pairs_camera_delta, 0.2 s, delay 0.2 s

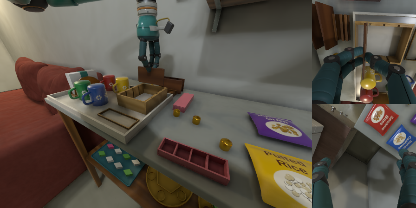R 425 -3 -56, 0 89 46, -12 -46 88, 126, tips 0 -75 146, 12 74 147, -12 74 147. L -22 -136 388, 2 86 51, -51 45 -73, 0, tips 0 8 145, 12 -8 146, -12 -7 146. Base. Head 44 28. Camera 192, 0 -88 -47

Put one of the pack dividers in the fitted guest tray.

R: position x=+0 y=+0 z=+0 thumb thumb_x=+0 thumb_y=+0 thumb_z=+0 index index_x=+0 index_y=+0 index_z=+0 middle middle_x=+0 middle_y=+0 middle_z=+0 | L: position x=-6 y=+8 z=+0 rotation rx=+0.2 ry=+0.1 rz=-0.3 thumb thumb_x=+0 thumb_y=-14 thumb_z=-7 index index_x=+0 index_y=+10 index_z=-5 middle middle_x=+0 middle_y=+11 middle_z=-5 | base forward=+0 left=+0 turn_left=+0.0 | head pan=-0.1 tilt=+0.0
